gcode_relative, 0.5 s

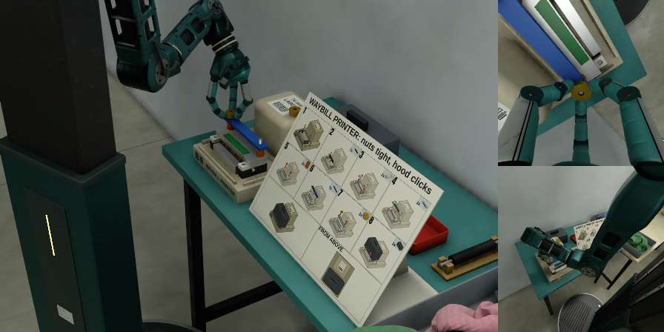R 381 -18 134, 0 1 -100, 3 100 1, 25, tips 0 -20 153, 18 11 154, -18 10 154. Base. Camera -843 -955 994, 68 49 -55, 59 -81 0

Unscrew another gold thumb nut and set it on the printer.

G91 G1 X-0.2 Y-0.2 Z-0.1 A0.1 B0.1 C26.8 S6.5
M100 (thumb) 0.0 22.9 -17.2
M100 (index) -29.6 -17.7 -27.0
M100 (middle) 29.6 -17.7 -26.9
